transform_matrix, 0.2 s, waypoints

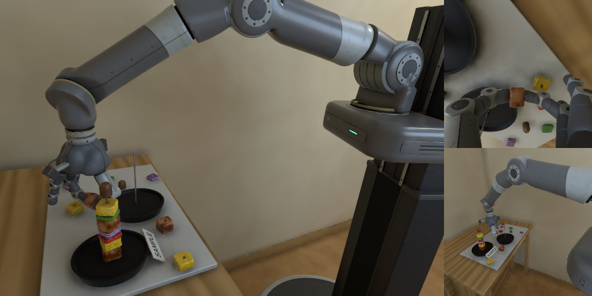R 779 39 50, 0 -9 -100, 88 -46 4, 21, tips 0 -25 157, 30 97 175, 0 19 160, -30 97 175. Base. Camera 548 671 443, -13 -93 -35, -99 11 7
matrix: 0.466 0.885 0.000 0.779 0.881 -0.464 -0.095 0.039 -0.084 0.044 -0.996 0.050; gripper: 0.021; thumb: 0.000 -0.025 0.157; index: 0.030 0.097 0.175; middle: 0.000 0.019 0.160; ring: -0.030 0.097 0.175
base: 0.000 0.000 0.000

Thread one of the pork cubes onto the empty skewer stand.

matrix: 0.419 0.905 0.076 0.790 0.906 -0.422 0.040 0.049 0.068 0.052 -0.996 0.047; gripper: 0.006; thumb: 0.000 -0.020 0.155; index: 0.030 0.094 0.176; middle: 0.000 0.012 0.157; ring: -0.030 0.094 0.176
